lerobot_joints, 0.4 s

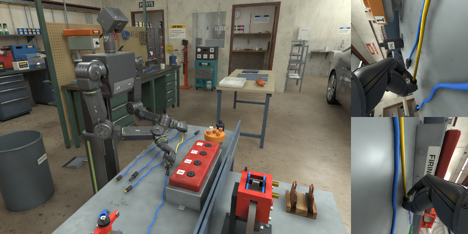R joints 1 0 -32 85 -60 -71 23, 464 -159 12, 11 -76 -64, 99 10 5, 5, tips 13 26 104, 13 51 105, 5 37 62, -8 33 55, -18 33 49. L joints -9 -1 -18 98 -64 -77 22, 398 252 27, -14 75 -64, -97 -22 -5, 5, tips 14 -26 104, 15 -50 106, 5 -38 53, -8 -36 47, -18 -35 43. Torso joints 825. Base. Camera 894 -1053 647, -37 86 -35, 92 39 -2
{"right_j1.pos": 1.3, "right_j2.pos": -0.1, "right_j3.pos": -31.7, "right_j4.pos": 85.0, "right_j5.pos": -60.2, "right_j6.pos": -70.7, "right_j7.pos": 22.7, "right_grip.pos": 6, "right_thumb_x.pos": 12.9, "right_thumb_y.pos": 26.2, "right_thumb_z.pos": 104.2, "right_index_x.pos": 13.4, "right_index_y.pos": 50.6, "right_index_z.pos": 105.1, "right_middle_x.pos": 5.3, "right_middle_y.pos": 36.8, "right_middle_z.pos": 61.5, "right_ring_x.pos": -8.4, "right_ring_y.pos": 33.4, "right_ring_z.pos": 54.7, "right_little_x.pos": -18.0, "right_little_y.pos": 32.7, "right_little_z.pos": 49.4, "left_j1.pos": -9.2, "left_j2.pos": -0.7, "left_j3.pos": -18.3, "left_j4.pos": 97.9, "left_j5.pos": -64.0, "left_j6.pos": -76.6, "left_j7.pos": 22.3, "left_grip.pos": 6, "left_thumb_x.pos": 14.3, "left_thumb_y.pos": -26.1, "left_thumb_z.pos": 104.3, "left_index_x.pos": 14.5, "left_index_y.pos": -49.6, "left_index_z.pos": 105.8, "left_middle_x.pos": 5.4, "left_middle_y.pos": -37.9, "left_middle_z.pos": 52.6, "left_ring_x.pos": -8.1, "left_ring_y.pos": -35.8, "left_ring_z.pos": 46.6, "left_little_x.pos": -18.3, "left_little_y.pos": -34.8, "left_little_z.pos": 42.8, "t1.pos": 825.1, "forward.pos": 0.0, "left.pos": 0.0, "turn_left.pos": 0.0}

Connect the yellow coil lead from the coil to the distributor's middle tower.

{"right_j1.pos": 1.1, "right_j2.pos": 0.0, "right_j3.pos": -31.7, "right_j4.pos": 86.3, "right_j5.pos": -59.8, "right_j6.pos": -70.9, "right_j7.pos": 21.7, "right_grip.pos": 0, "right_thumb_x.pos": 14.8, "right_thumb_y.pos": 44.6, "right_thumb_z.pos": 97.6, "right_index_x.pos": 16.0, "right_index_y.pos": 33.3, "right_index_z.pos": 97.6, "right_middle_x.pos": 5.3, "right_middle_y.pos": 36.9, "right_middle_z.pos": 56.5, "right_ring_x.pos": -8.3, "right_ring_y.pos": 33.3, "right_ring_z.pos": 50.7, "right_little_x.pos": -17.0, "right_little_y.pos": 32.8, "right_little_z.pos": 46.1, "left_j1.pos": -9.7, "left_j2.pos": -0.7, "left_j3.pos": -18.4, "left_j4.pos": 99.3, "left_j5.pos": -63.8, "left_j6.pos": -76.6, "left_j7.pos": 21.9, "left_grip.pos": 0, "left_thumb_x.pos": 16.7, "left_thumb_y.pos": -44.8, "left_thumb_z.pos": 97.4, "left_index_x.pos": 16.5, "left_index_y.pos": -30.9, "left_index_z.pos": 98.2, "left_middle_x.pos": 5.4, "left_middle_y.pos": -37.9, "left_middle_z.pos": 52.5, "left_ring_x.pos": -8.2, "left_ring_y.pos": -36.0, "left_ring_z.pos": 46.3, "left_little_x.pos": -18.1, "left_little_y.pos": -34.8, "left_little_z.pos": 42.8, "t1.pos": 825.2, "forward.pos": 0.0, "left.pos": 0.0, "turn_left.pos": 0.0}
